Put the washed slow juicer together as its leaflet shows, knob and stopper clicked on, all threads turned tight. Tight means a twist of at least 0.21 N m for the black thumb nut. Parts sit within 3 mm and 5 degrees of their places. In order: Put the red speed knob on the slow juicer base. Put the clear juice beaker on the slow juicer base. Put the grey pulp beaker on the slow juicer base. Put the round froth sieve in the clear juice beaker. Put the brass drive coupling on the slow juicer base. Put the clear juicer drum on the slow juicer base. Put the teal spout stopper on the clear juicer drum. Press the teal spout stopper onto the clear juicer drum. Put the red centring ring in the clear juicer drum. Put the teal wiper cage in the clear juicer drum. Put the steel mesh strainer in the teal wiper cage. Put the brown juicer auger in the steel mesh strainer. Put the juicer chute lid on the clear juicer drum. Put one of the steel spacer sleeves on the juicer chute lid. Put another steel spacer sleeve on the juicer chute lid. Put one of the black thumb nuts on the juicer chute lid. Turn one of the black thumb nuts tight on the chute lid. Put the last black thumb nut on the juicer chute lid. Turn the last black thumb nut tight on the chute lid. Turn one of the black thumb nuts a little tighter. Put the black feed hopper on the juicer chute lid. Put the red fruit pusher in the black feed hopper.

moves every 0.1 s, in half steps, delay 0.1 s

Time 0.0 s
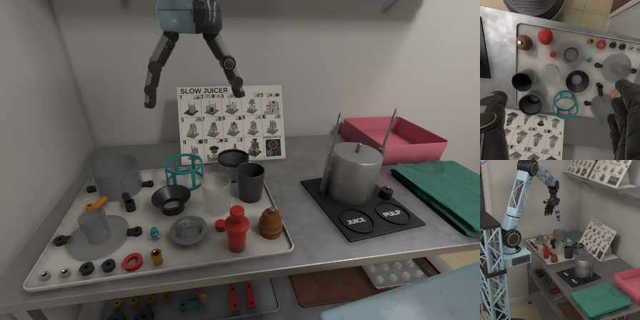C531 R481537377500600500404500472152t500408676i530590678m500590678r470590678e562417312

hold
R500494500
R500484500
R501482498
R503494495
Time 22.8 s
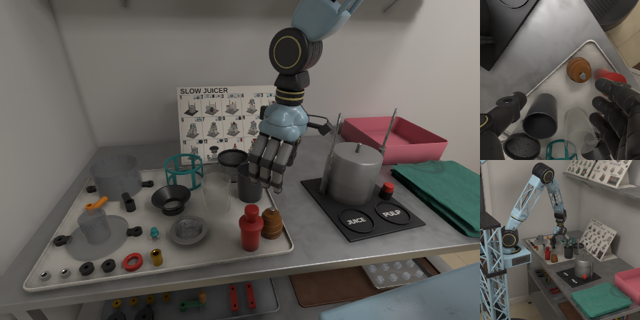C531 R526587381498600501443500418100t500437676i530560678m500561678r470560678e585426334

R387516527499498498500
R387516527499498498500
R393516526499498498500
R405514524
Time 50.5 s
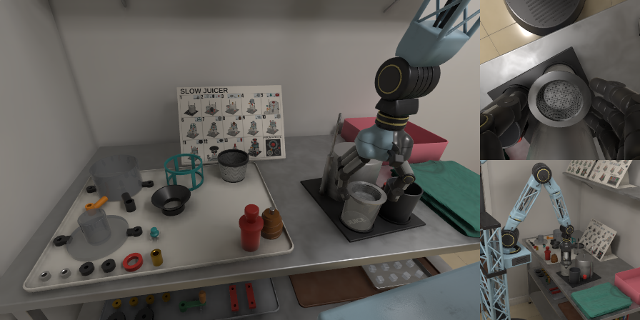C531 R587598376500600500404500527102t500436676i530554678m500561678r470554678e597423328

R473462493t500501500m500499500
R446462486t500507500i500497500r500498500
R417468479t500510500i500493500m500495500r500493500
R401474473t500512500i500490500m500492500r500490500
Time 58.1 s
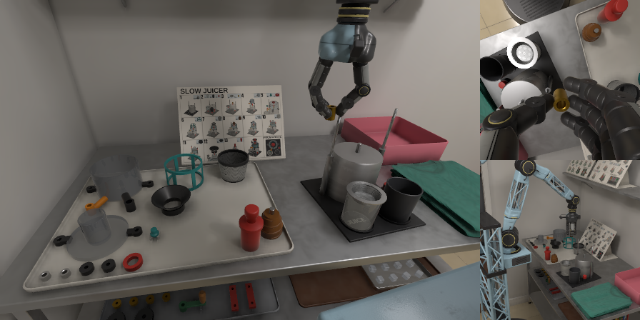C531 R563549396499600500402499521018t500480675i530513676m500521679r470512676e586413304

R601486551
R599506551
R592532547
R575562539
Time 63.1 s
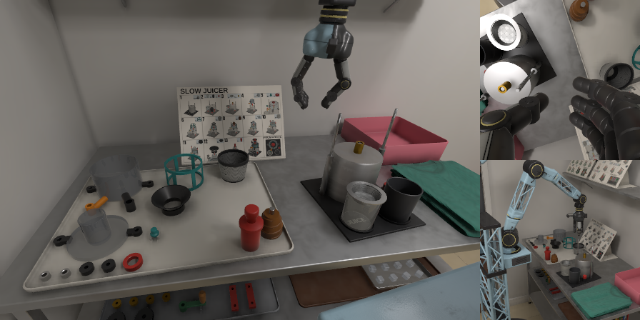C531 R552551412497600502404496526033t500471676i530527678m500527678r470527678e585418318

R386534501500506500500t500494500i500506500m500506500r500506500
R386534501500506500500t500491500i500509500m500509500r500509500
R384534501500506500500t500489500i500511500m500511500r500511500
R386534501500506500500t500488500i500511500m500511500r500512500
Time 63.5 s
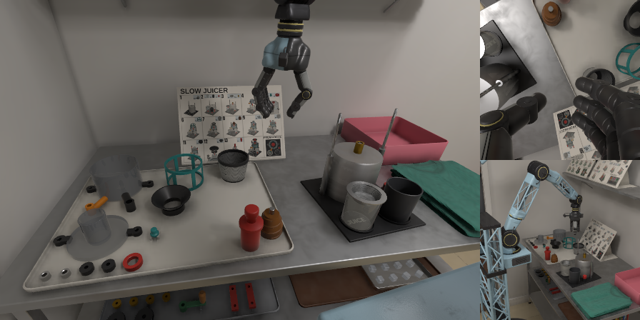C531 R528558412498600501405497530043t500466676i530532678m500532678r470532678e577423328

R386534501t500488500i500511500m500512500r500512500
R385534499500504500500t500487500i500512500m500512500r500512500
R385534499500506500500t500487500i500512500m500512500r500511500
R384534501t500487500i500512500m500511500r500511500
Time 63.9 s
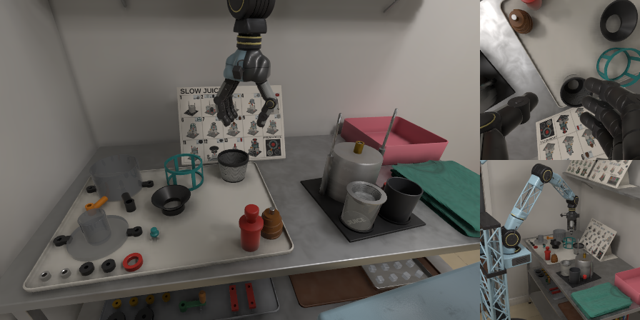C531 R505565412499600501406499533070t500453676i530546678m500546679r470546678e565429337

R386534501501506502500t500488500i500511500m500511500r500511500
R388534500501506502500t500488500i500511500m500511500r500512500
R388534500502506499500t500488500i500512500m500512500r500512500
R385534499502504499500t500487500i500512500m500512500r500512500
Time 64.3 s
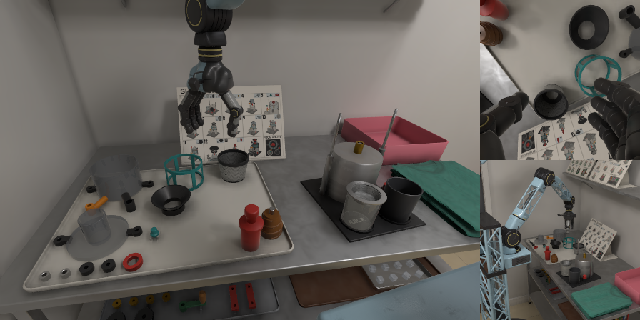C531 R482572412499600500407499538098t500439676i530560678m500560679r470560678e551438344

R384534499500504500500t500486500i500512500m500512500r500511500
R386534501500506500500t500489500i500511500m500511499r500511500
R387534502501506502500t500489500i500511500m500511500r500511500
R386534501501506502500t500488500i500511500m500511500r500511500
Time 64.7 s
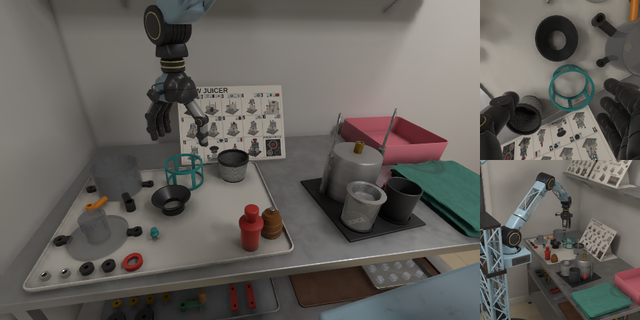C531 R458579412500600500409500541127t500424676i530575679m500575679r470574679e535450348

R385534499i500511500m500511500r500509500
R386534501502504499500t500491500r500507500
R386534501502504499500t500495500
R388534500t500496500m500501500
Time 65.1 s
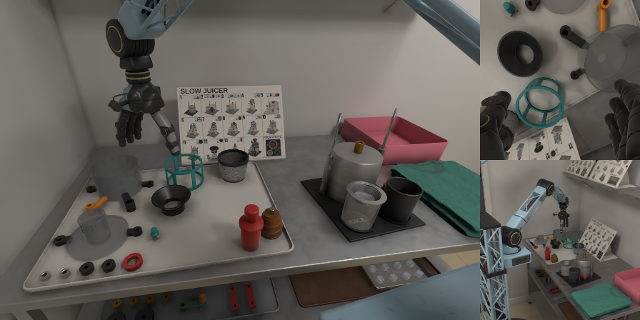C531 R435586412501600499410501544152t500412676i530589678m500589678r470588678e519465351

R396534500501502502500
R407532501
R423526501
R444522501
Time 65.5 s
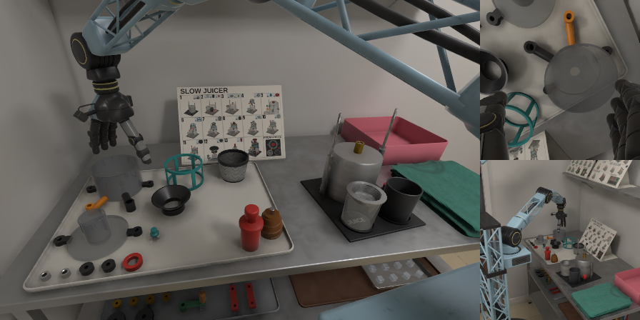C531 R414592412501600499411501546152t500408676i530589678m500590678r470589678e503485351

R469516500
R486512502
hold
R500502500
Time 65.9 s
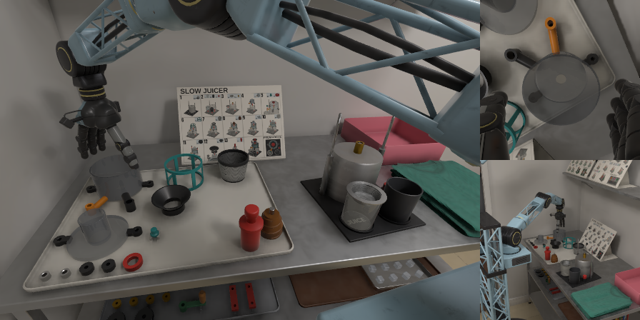C531 R406596412501600500411501546152t500408676i530589678m500590678r470589678e497495350

hold
hold
R501514502
R502528501t500501500i500499500m500499500r500499500
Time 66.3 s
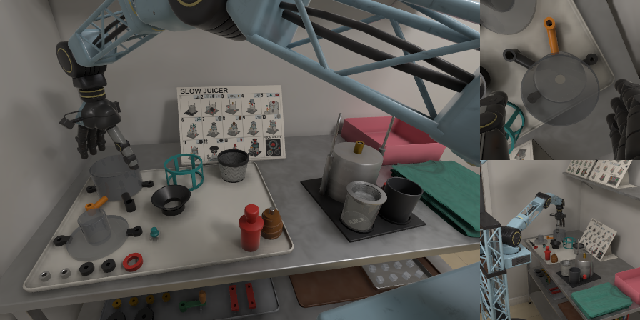C531 R405597412500600500411500546152t500408676i530589678m500590678r470589678e497495350

R502540501t500505500i500496500m500495500r500496500
R502538501t500508500i500492500m500492500r500492500
R500532500t500510499i500490499m500490499r500491499
R500524500t500510499i500490499m500490499r500490499
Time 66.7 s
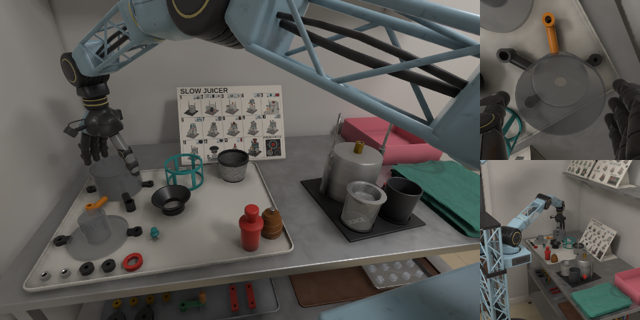C531 R406603413500600500411501546148t500413677i530585679m500584679r470584679e497498351

Rt500509499i500497499m500496499r500497499
Rt500503500i500497500m500501500r500496500
Rt500501502i500497501m500495502
Rt500512504i500491502m500487503r500491502
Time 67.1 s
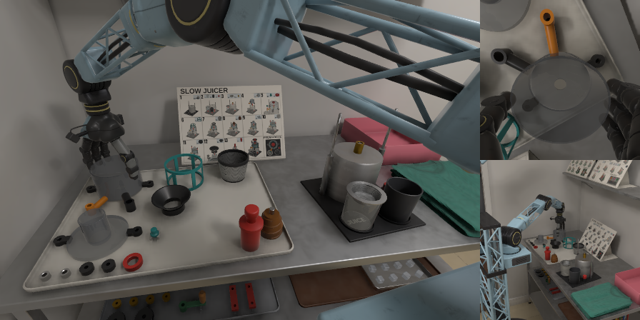C531 R406606413500600500411500546135t500421675i530576678m500579677r470576678e496500351

Rt500526505i500485502m500481503r500486502
R500502500t500530504i500485502m500480503r500485502
Rt500531502i500484501m500478502r500484501
Rt500530502i500485501r500485501
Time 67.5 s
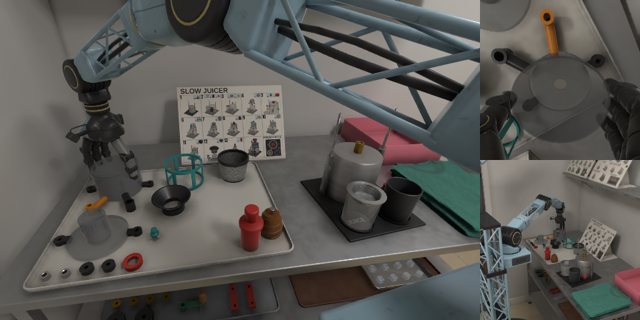C531 R406606413500600500411501546132t500422677i530571679m500577678r470571679e496500351

Rt500528502r500486501
R500494500t500525503i500488501m500481502r500488501
R500480500t500522503i500490501m500483502r500490501
R502456501t500519503i500491501m500484502r500491501
R508430500t500517503i500493501m500486502r500493501
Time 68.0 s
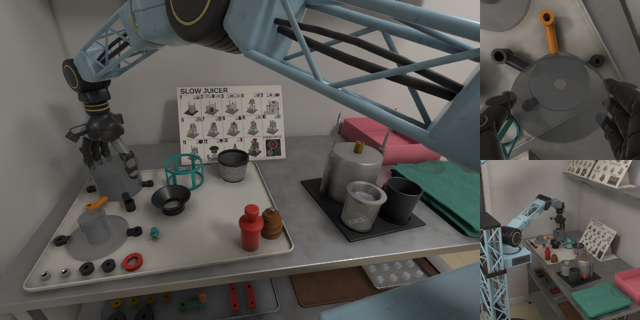C531 R406605413500600500411500546132t500421677i530571679m500577678r470571679e496499351

R518410499t500515503
R533396499t500514503i500494501m500487502r500494501
R554394500t500513502
R575400500i500494500m500488501
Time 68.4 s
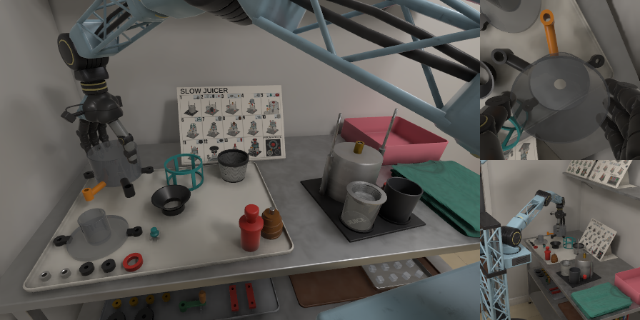C531 R409589413500600500411500546133t500421677i530571679m500577678r470571679e501487350

R589414500
R599428499e580402496
R606440500498498499500
R610448501t500511502i500496501m500489502r500496501
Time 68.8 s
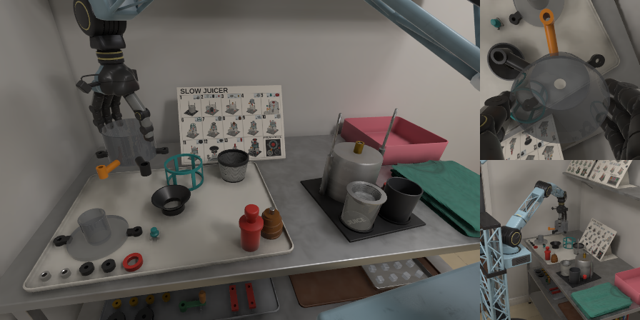C531 R425572413500600501411499546133t500421676i530571678m500577677r470571679e515465348

R614452499t500510502
R613454498499498498500m500490502
R616456499
R614456499r500496500
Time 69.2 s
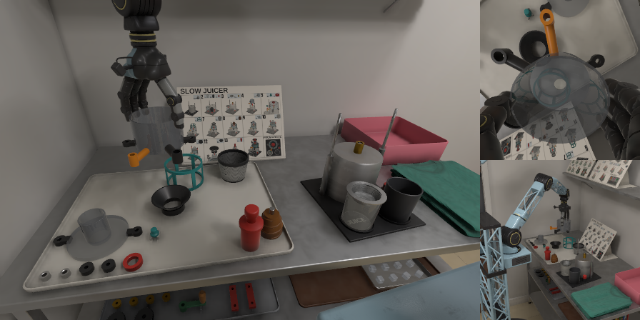C531 R448563412499600501411499545133t500420676i530571679m500577677r470571679e532448345

R614456499498498499500
R614456499t500512502m500489501
R616458501
R616460501t500511502m500489502
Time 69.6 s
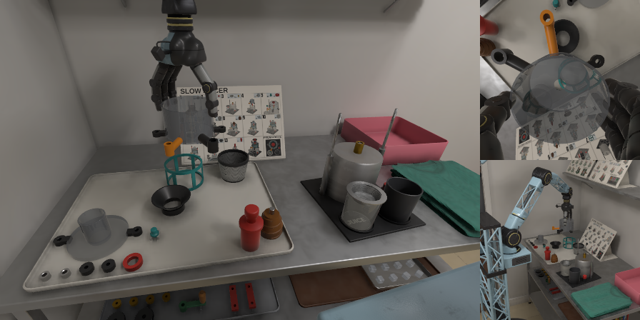C531 R471554412499600501410499543133t500421676i530571679m500577677r470572678e547436338

R614460499498498499500
R614460499t500509502
R614460499
R616462501499498498500
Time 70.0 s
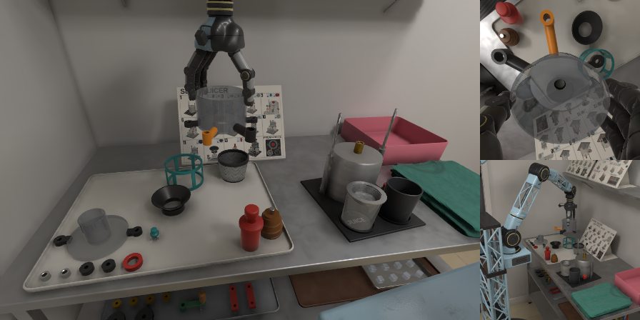C531 R494546412499600500409499542133t500421676i530571679m500577677r470572678e561427331

R616464499m500490502
R616466501i500496500
R616468501
R618470500498498499500t500510502
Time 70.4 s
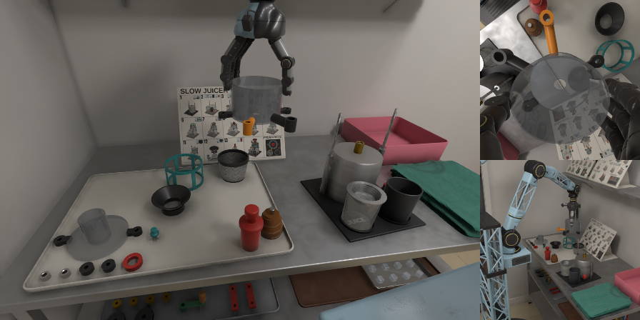C531 R518539412499600501409499541133t500420676i530571679m500577678r470571678e572420321

R618470498
R618474498
R618476498499500498500
R620480500499498498500t500508502i500497501r500497501
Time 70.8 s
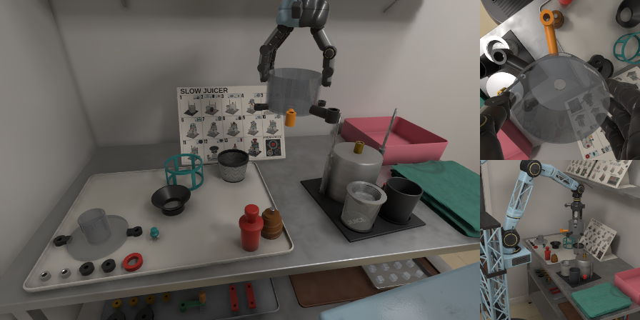C531 R542534412499600500408499540133t500420676i530571678m500577678r470571678e579416313

R620482500
R620486500
R618490500t500510502i500496501r500496501
R618490498t500512503i500495501m500489502r500495501
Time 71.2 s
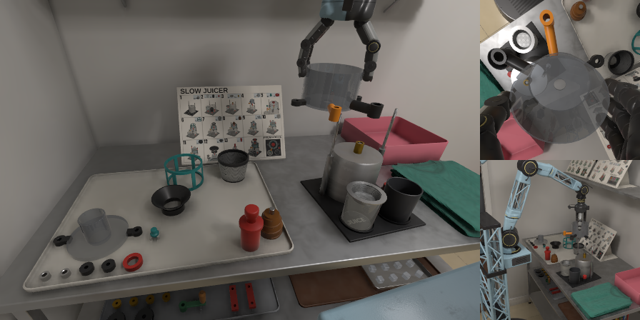C531 R566531412499600500408499539133t500420676i530571679m500577678r470571679e585414307

R606492500t500513503
R589494498499500498500
R565498501t500514502i500495500
R542502501i500494500m500488501
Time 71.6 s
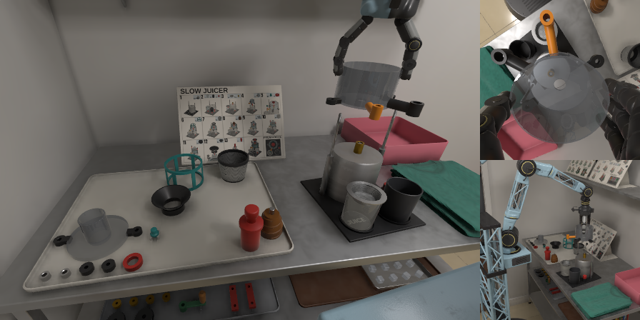C531 R588529411499600500408499539133t500420677i530571679m500577678r470571679e589413305

R521510500m500488502r500494501
R508518500
R502516499t500512503i500495501r500495501
R499508498t500511502m500489502r500496500
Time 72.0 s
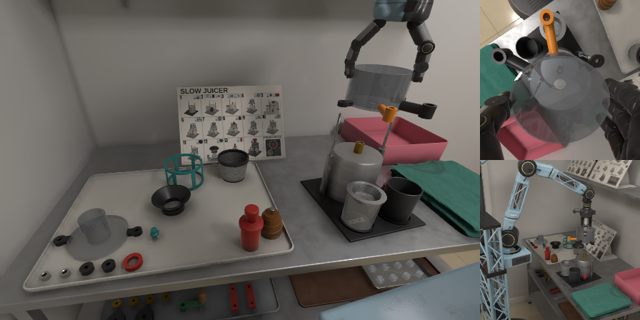C531 R593531411500600500408500539133t500421676i530571678m500577678r470571679e591414306

Rt500510502i500496501
Rt500510502m500490502
hold
Rt500509502r500497501
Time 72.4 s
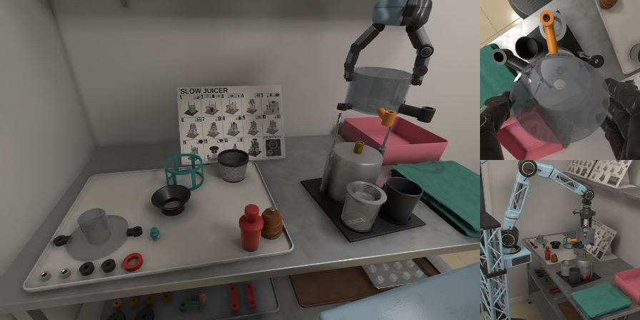C531 R593533411500600500408500539133t500420676i530571679m500577678r470571678e591414306

R498506501498498499500
R498516501
R498528501
R499534498t500511502r500496500
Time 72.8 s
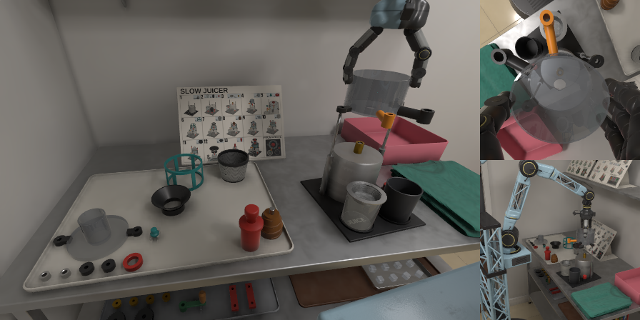C531 R593535411500600499408501538133t500420676i530571679m500577678r470571679e591414308

R499544498
R500552500t500512502i500495500m500489501
R501556502t500511502
R500556500r500496501
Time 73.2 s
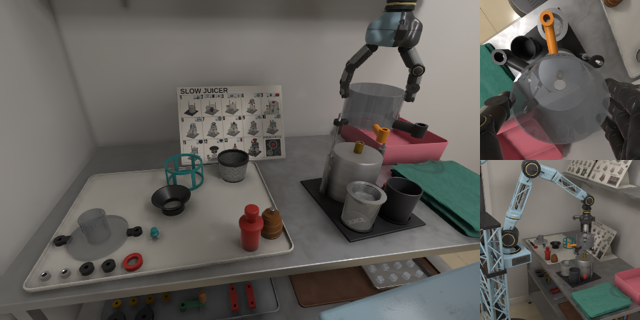C531 R593545411500600499408501538133t500420676i530571679m500577677r470571678e591415312

R500556500t500510502i500496501m500490502
R499556498t500508502i500497501r500497501
R500556500t500507502m500491502
R500554500
